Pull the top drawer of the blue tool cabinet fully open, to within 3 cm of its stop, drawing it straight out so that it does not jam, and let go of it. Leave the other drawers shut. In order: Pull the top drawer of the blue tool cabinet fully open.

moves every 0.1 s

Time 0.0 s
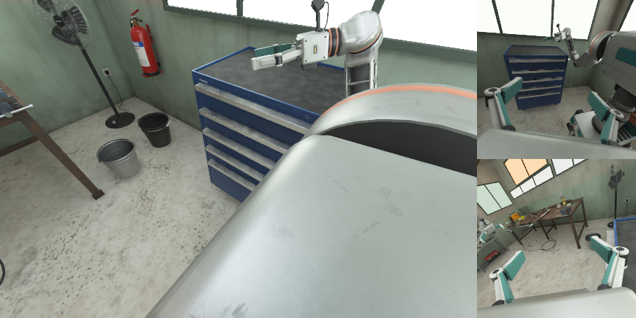C545 R506546390403522507510516598144e586603343 L394548280578524558557511419144e370574174

hold
R500503499499502501500
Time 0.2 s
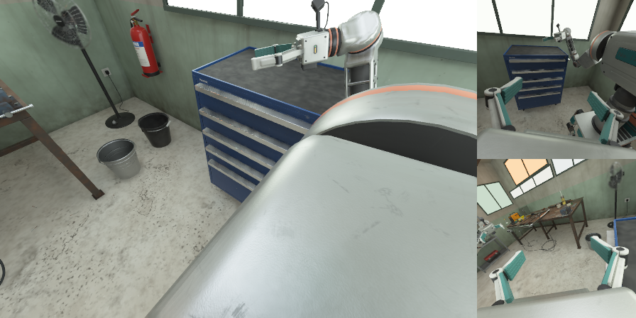C545 R506546390403522507510516598144e586603343 L394548280578524558557511419144e371574174

R500507497497505502500
R498513494494509505500
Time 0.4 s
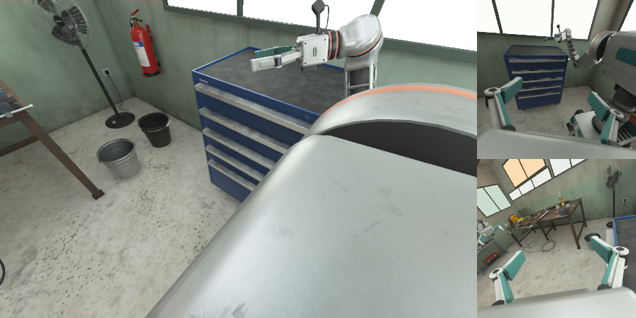C545 R506547389403521509513518597144e585604342 L394548280578524558557511419144e370574174

R496518492491511508500
R492523491490512512500
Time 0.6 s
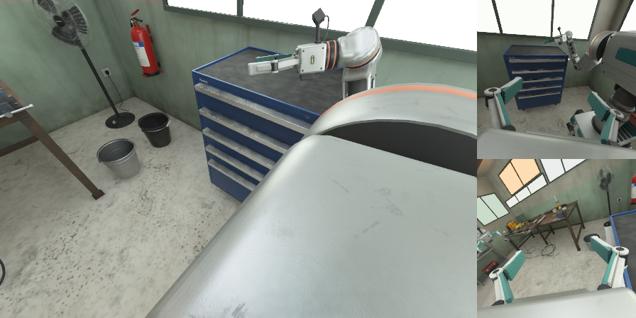C545 R505550388403517515519524595144e582610337 L394548280578524558557511419144e370574174

R490526493489513515500
R488528495489513517500
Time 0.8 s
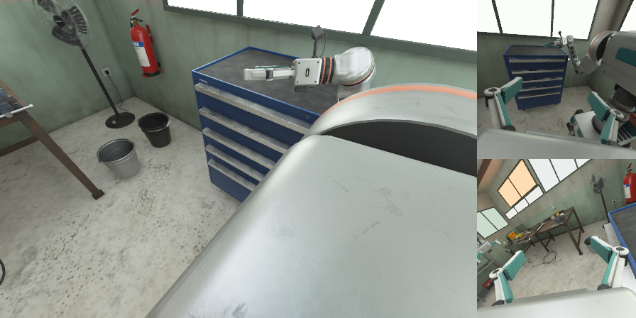C545 R504555386403509522524532592144e577618329 L394548280578524558557511418144e370574174

R488527498489513518500
R491522499491510514500
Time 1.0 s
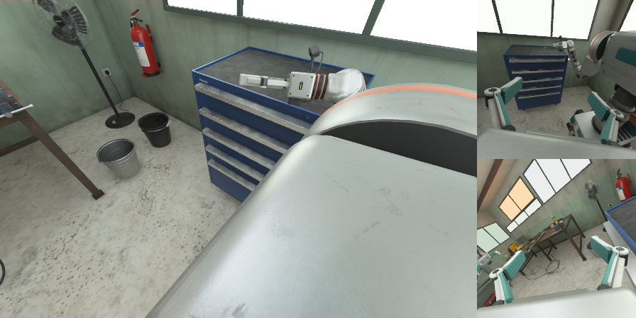C545 R502560386404500529527541587144e569625319 L394548280578524558557511418144e370574174

R495513500e485514470
R498505500498502503500e509501485
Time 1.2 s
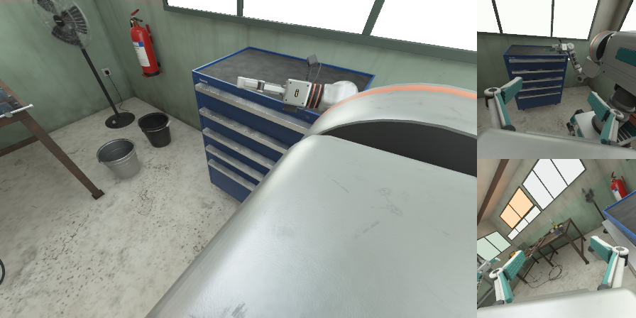C545 R501562386405497532528545585144e564629312 L394548280578524558557511418144e371574175

R499504500498501503485e515499487
R497511501496505508500e495508473
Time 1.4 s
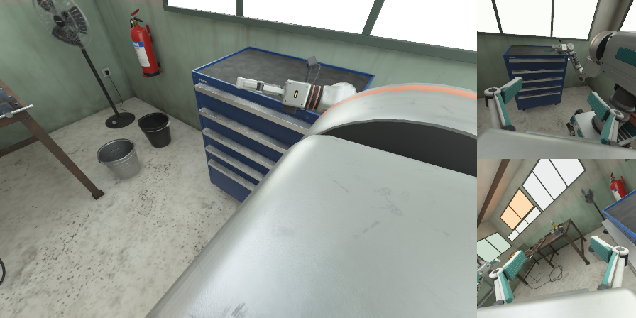C545 R501562386406496533527546585140e567629310 L394548280578524558557511419144e370574174

R495516502494508511500e485512460
R496514502495507510500e498507464
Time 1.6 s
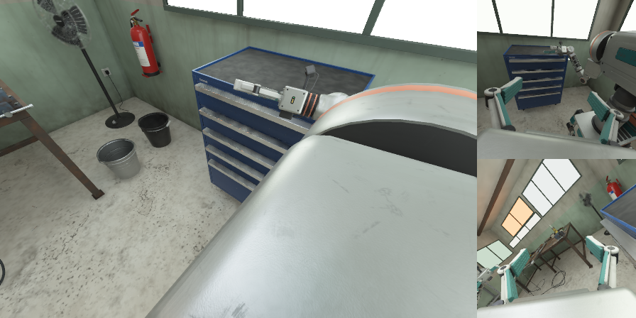C545 R500565386408491538528551581129e565631304 L394548280578524558557511419144e371574174

Re522496477
Re538489489
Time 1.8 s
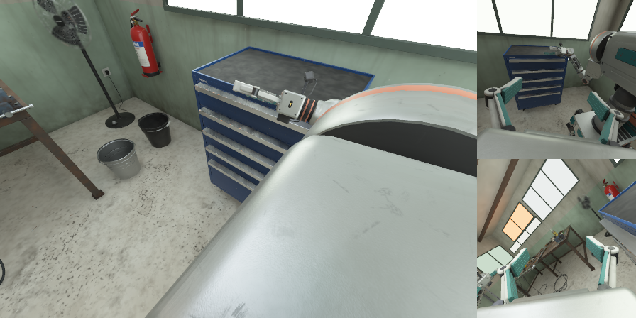C545 R500566387409489540528553580129e567631299 L394548280578524558557511419144e370574175

R501500500500500500500e543485494
Re544483496
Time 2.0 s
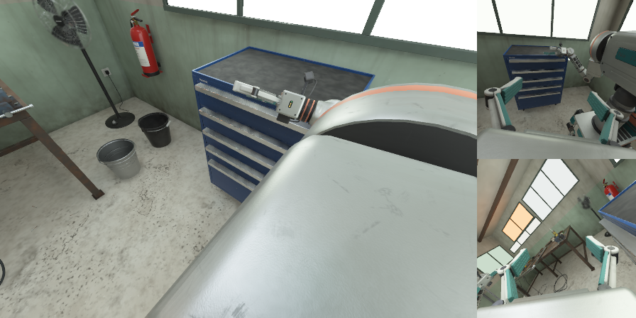C545 R500566387409489539528553580129e574628298 L394548280578524558557511419144e371574174

R500502500500501501488e537484493
R498510501497505507500e510497478
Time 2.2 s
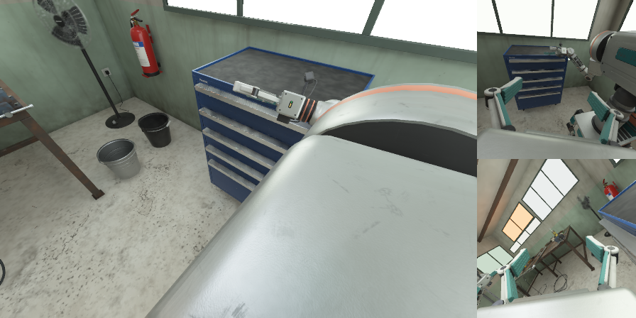C545 R499567387409488540528553580127e581625298 L394548280578524558557511419144e370574174

R497516502494508511500e485509465
R497514502495508510500e485508469
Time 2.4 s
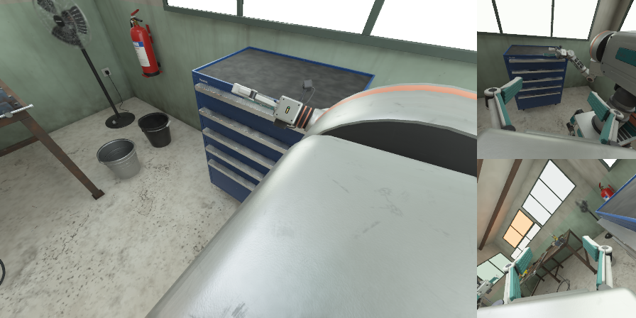C545 R499569387411485544528557577117e581626293 L394548280578524558557511419144e370574174

R499507501e502499484
R500503501499502502487e517492494
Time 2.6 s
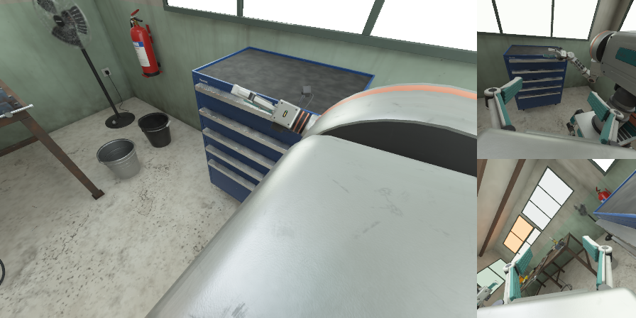C545 R499571387414482548529560575113e579627289 L394548280578524558557511419144e370574174

R500508501497504505500e505497486
R498515502495508510500e488504472
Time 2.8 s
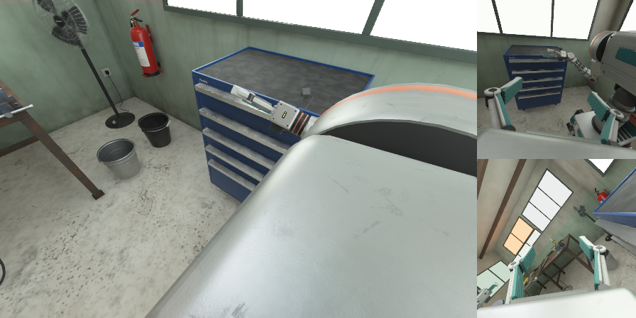C545 R499572387416480550529562573104e582626288 L394548280578524558557511419144e370574174

R498516502494509510500e492502472
Re512494486
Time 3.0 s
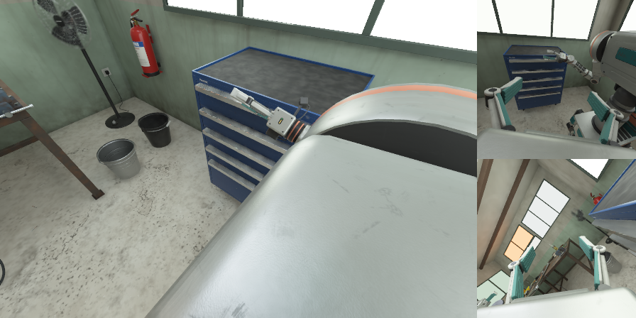C545 R498575388420477555529567569104e579627282 L394548280578524558557511419144e371574175

Re530485500
R501501500500500501500e538481507
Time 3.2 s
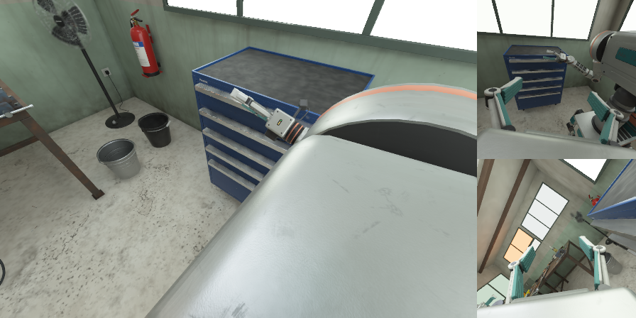C545 R498575388421477556529567568104e583625281 L394548280578524558557511419144e370574174

R500504500499502503487e526486501
R500513501496507508500e497500483
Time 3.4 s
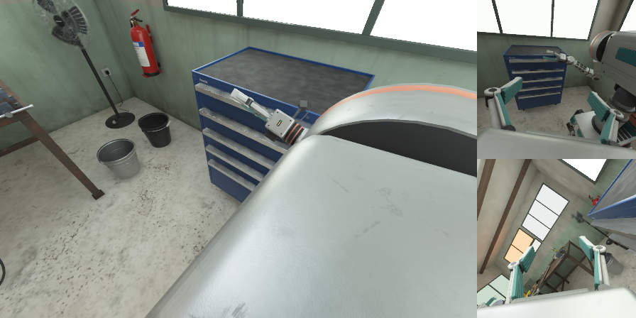C545 R498576388422476557528568567101e589621283 L394548280578524558557511419144e370574174

R500516501494510510500e480508474
R499512501495508508500e493502484
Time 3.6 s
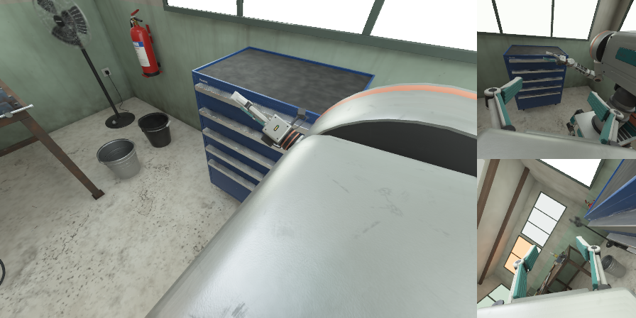C545 R498579388427473563528573563091e586623278 L394548280578524558557511419144e371574174

R500506500e517490501
Re532482513
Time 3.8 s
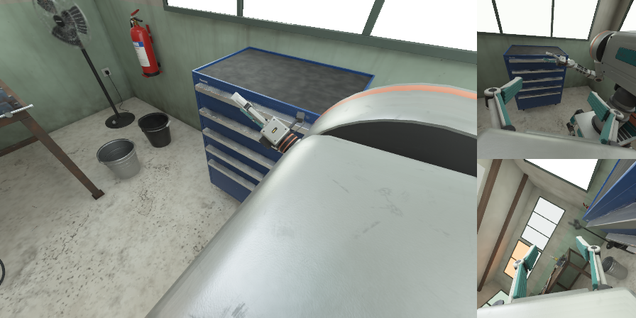C545 R498579388429472565527574562091e588622277 L394548280578524558557511419144e371574175

Re531482515
Re525484514
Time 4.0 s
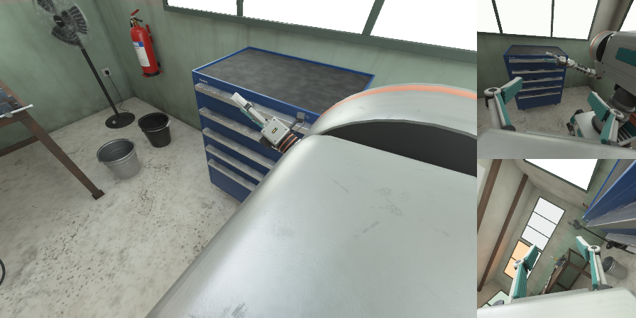C545 R498580388429473565527574561091e593618280 L394548280578524558557511419144e371574174

hold
R500502501499501501488e509494504
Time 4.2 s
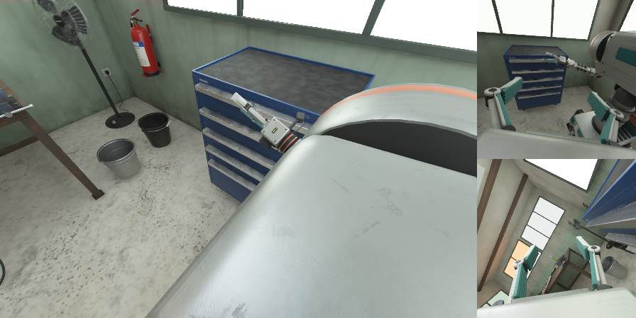C545 R498580388429473565527574561091e597616282 L394548280578524558557511419144e370574174

R500510501496506505500e488507488
R500516501494510509500e470517474
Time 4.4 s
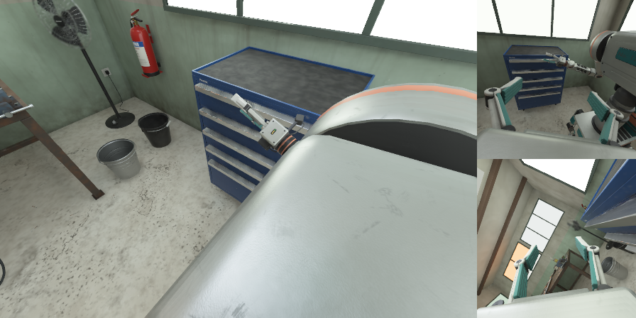C545 R498582388432472568527576559081e597616281 L394548280578524558557511419144e370574174

R500515500495509508500
R500508500497505505500
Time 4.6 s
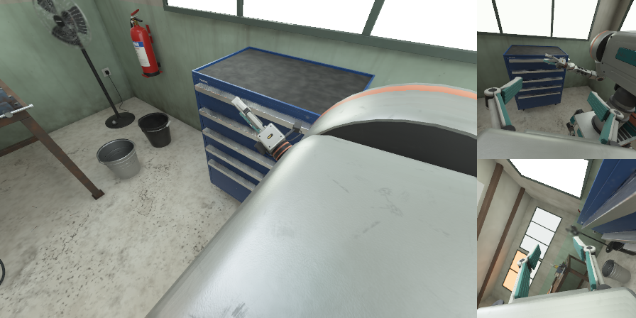C545 R499584389438471573527579555079e590620276 L394548280578524558557511419144e371574175

hold
hold
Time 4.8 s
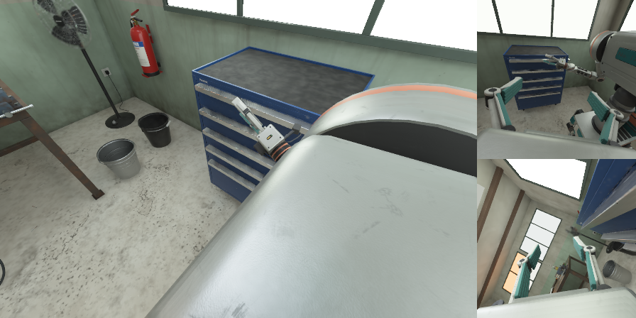C545 R498584389438471573526580554079e588621274 L394548280578524558557511419144e370574174

R501505499498503502487
R502514499495508507500e473509477
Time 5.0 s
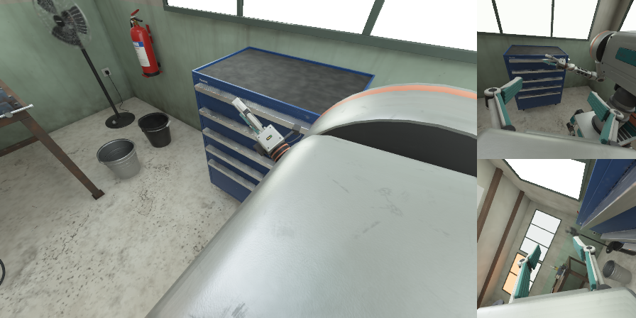C545 R499585389439471574526580553078e588621274 L394548280578524558557511419144e370574174

R502517499493510509500e467511473
R501512500495508507500e480506484
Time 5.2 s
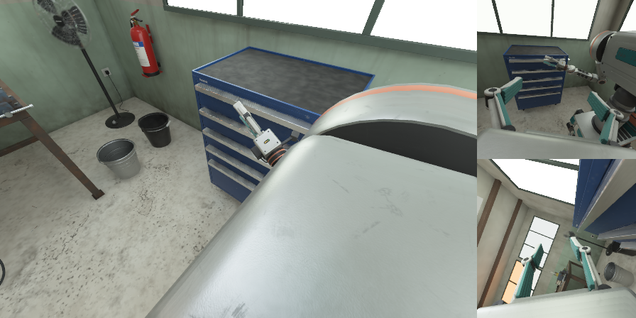C545 R499588388446471579525585547066e582623269 L394548280578524558557511419144e371574174

R501506500e504498500
Re523492514
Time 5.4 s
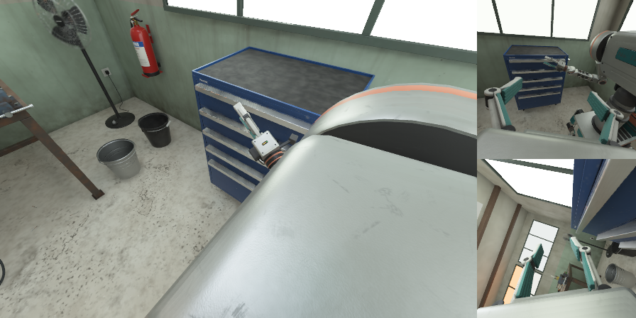C545 R499589388449471581524585546066e581623268 L394548280578524558557511419144e370574174

Re532488522
Re535485526
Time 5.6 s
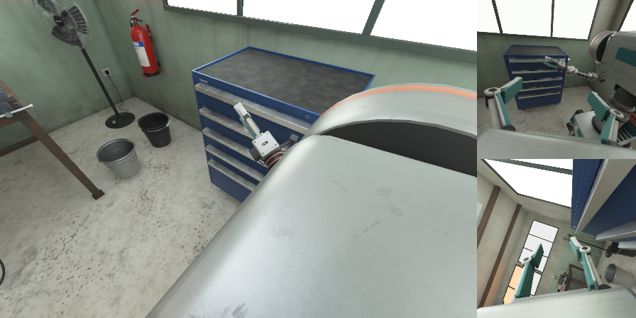C545 R499589388449471581524585546066e586622271 L394548280578524558557511419144e371574174

R500501500499501501500e530486524
R503509499496506504500e507496506
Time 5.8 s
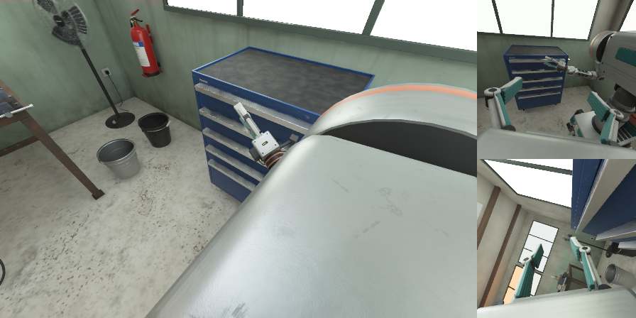C545 R499589388449471581524586546066e592619276 L394548280578524558557511419144e370574174

R506518499493511508500
R511525498490516511500
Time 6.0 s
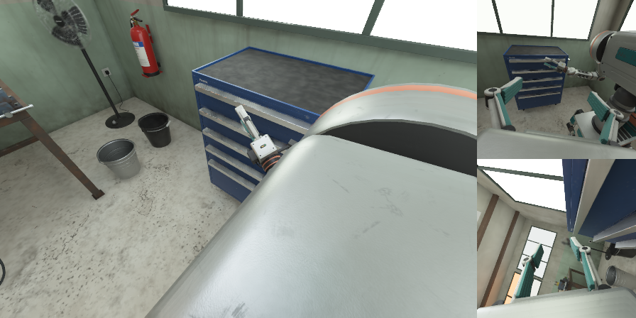C545 R500593388457473586523589539066e590620275 L394548280578524558557511419144e370574174

R516526498490518512500
R520525498490517511500
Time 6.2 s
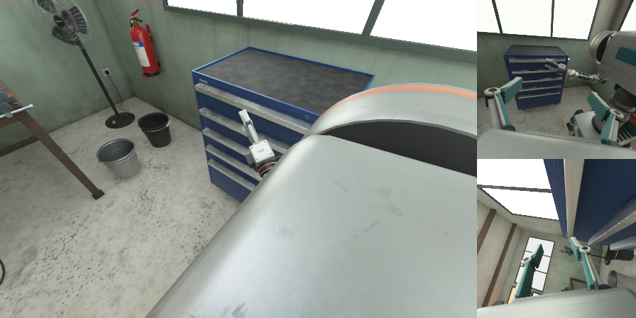C545 R503597388468476592520593532066e583622268 L394548280578524558557511419144e370574174

R521523499492516510500
R520518499493513508500e477503480
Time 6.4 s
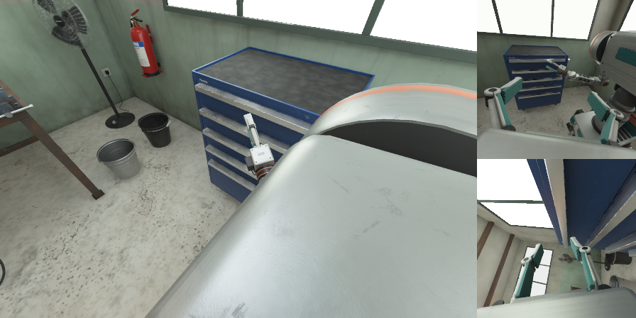C545 R507601388478479595517595525066e577624262 L394548280578524558557511419144e370574175

R516513500495510506500e488502489
R511507500
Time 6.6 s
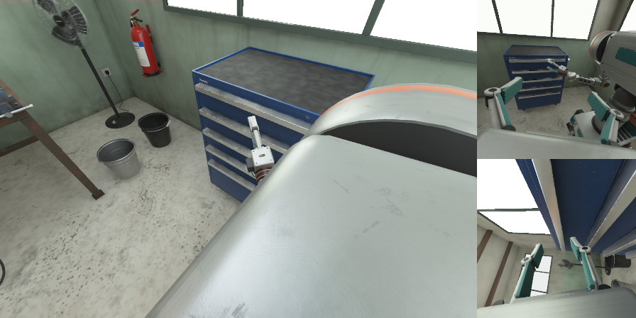C545 R510603388484481597515596522066e574624260 L394548280578524558557511419144e370574174

hold
hold
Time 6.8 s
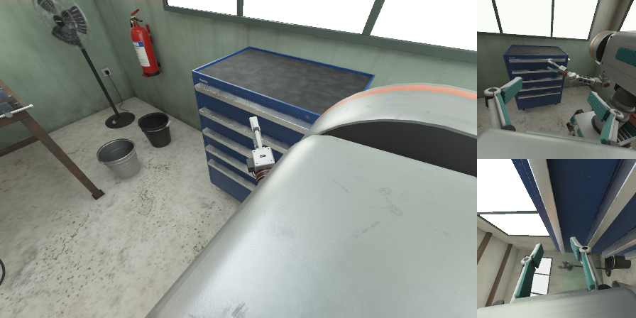C545 R511603388485481597515597521066e574624260 L394548280578524558557511419144e371574174

hold
R503498515
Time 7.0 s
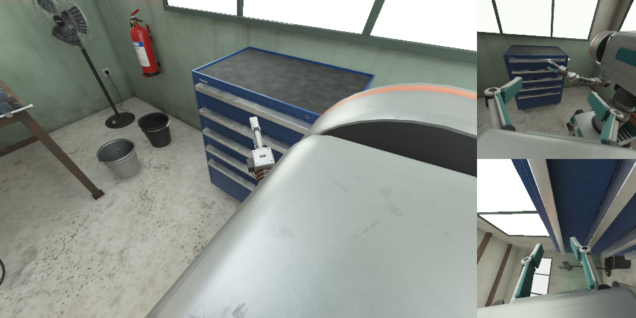C545 R511603388485481597515597521066e574624259 L394548280578524558557511419144e370574174

R507495530500499499486
R509493542
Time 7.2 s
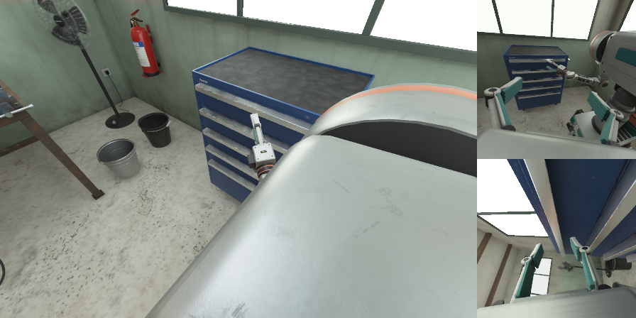C545 R511603392485481597515597521066e574625263 L394548280578524558557511419144e371574175

R510493543500499499470
R508494536
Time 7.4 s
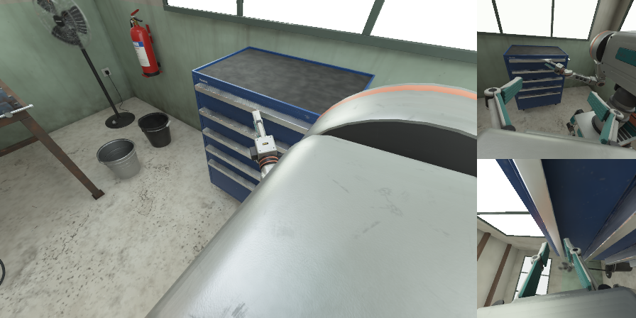C545 R513601401484481597516596521036e574627270 L394548280578524558557511419144e370574174

R506496527499499500500
R503498516
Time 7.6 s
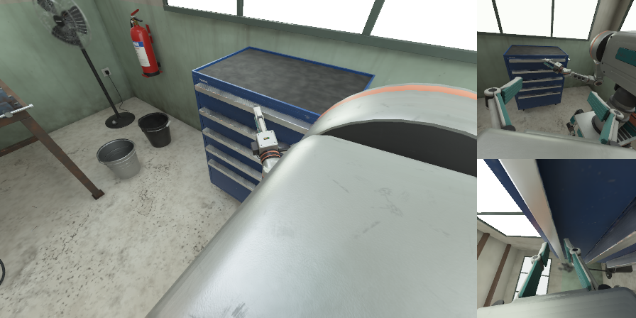C545 R514601405483481597516596521036e575627275 L394548280578524558557511419144e371574174

hold
hold
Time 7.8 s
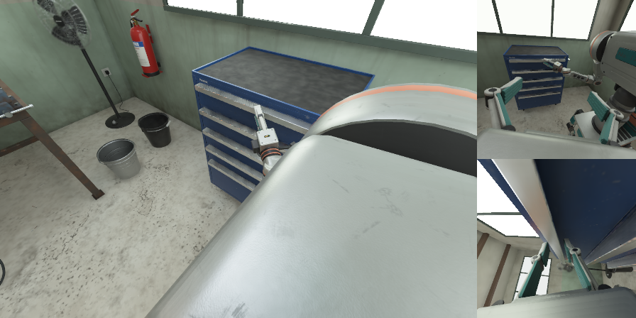C545 R514600407483482597515597521036e576627277 L394548280578524558557511419144e370574174

R500500500500500500464
hold
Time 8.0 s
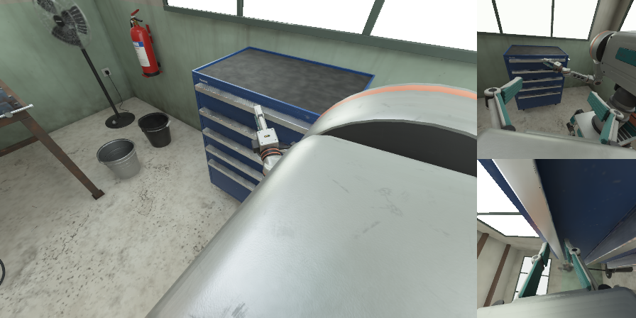C545 R514600407483482597515597521027e576627277 L394548280578524558557511419144e371574174

hold
hold
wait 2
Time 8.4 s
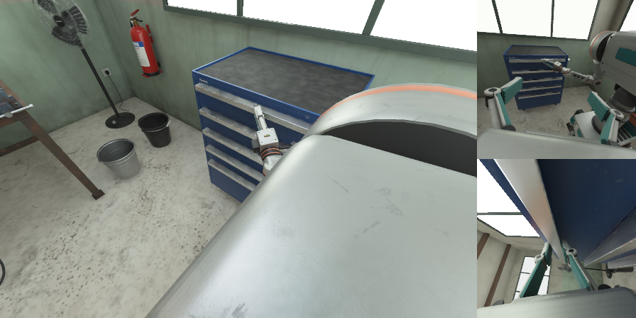C545 R514600407483482597515597521024e576627277 L394548280578524558557511419144e371574175

Re509497506
Re522492515
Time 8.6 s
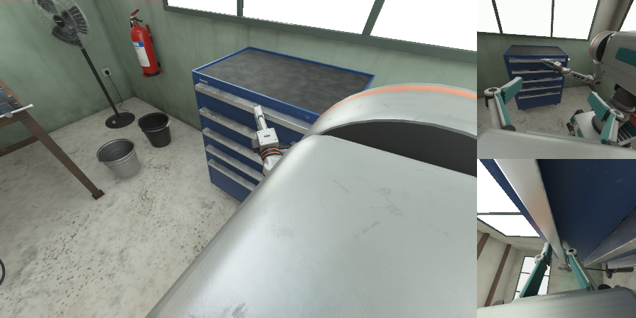C545 R514600407483481597515597521024e577627278 L394548280578524558557511419144e371574175

Re532487525
Re537484531
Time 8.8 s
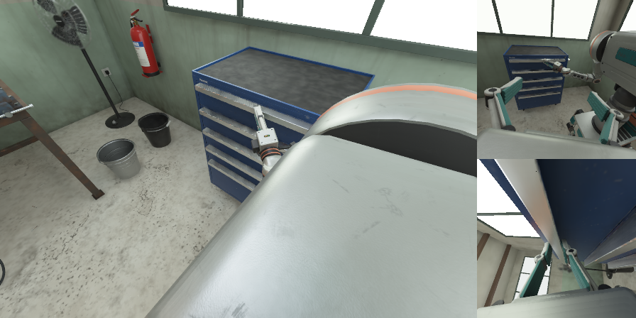C545 R514600407483481597515597521024e581626281 L394548280578524558557511419144e371574174

Re538481534
Re537479536
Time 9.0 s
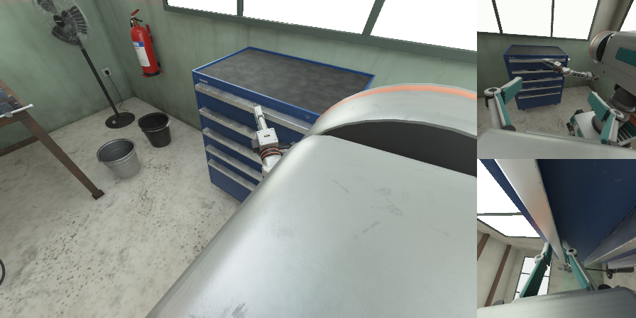C545 R514600407483481597515597521024e587623287 L394548280578524558557511419144e371574174

Re534476538
Re532475539
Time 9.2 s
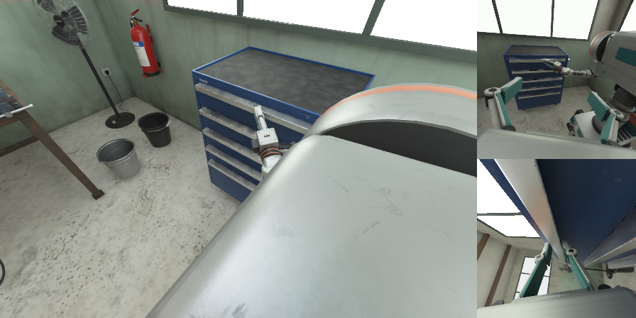C545 R514600407483481597515597521024e593619293 L394548280578524558557511419144e371574174

Re529473540
Re526472540
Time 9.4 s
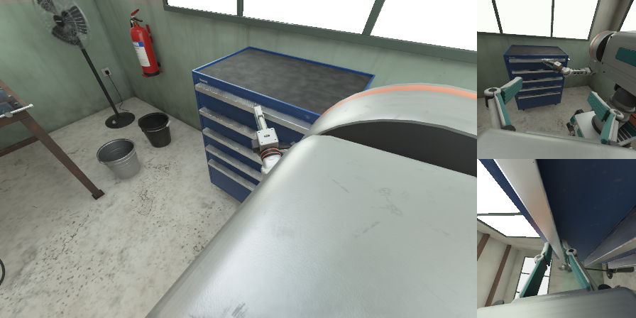C545 R514600407483481597515597521024e598615300 L394548280578524558557511419144e371574174

Re522471541
R500502499e516477533
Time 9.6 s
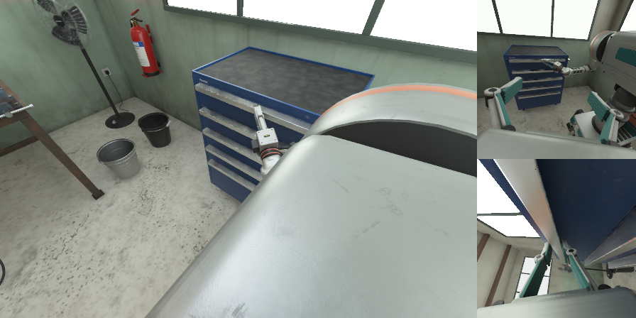C545 R514600407483481597515597521024e601611306 L394548280578524558557511419144e371574174

R498502497e508487519
R496502494
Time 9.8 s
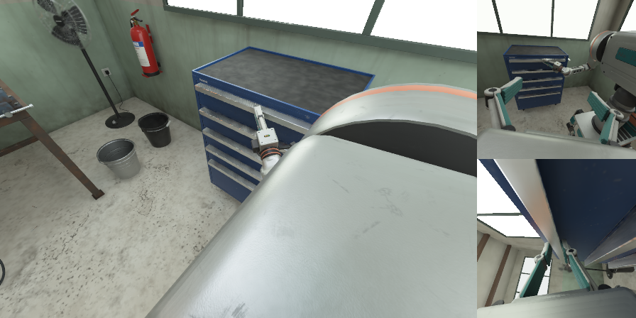C545 R514600407483481597515597521024e603608311 L394548280578524558557511419144e371574174

R493502490
R488502484
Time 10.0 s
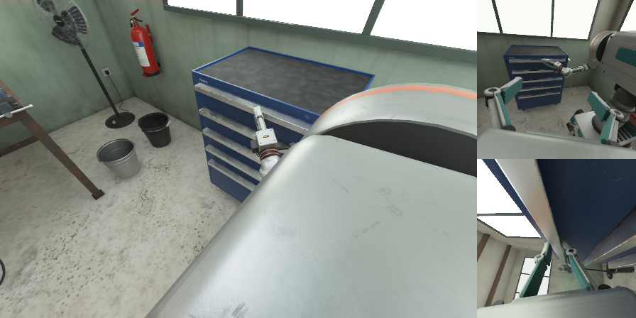C545 R513600406484481597515597521024e602608311 L394548280578524558557511419144e370574174

R482502476
R475502468
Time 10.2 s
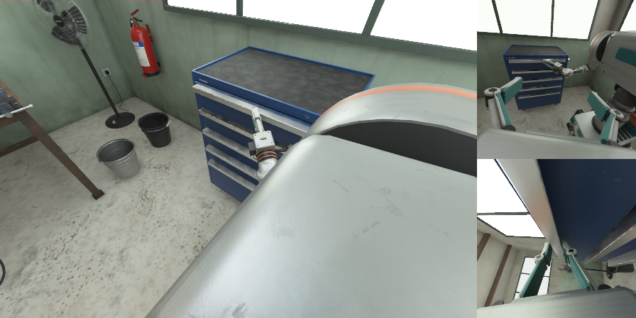C545 R511600402484481597515596521024e601610310 L394548280578524558557511419144e370574174

R470502461e483517488
R466502457e478520486
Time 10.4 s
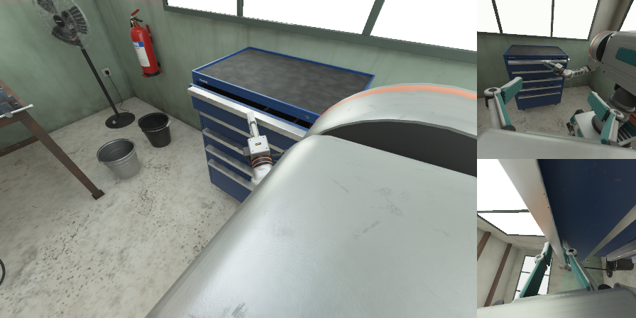C545 R506600396484481597516596521024e598613308 L394548280578524558557511419144e370574174

R463502452e474523484
R460502448e470525480
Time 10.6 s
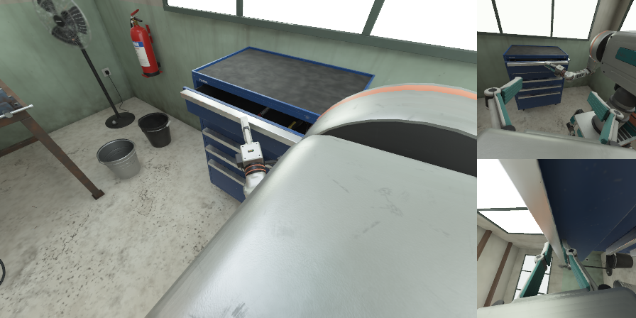C545 R500600388484481597516596522024e594617305 L394548280578524558557511418144e370574174

R458502446e467525478
R458502446e465523476
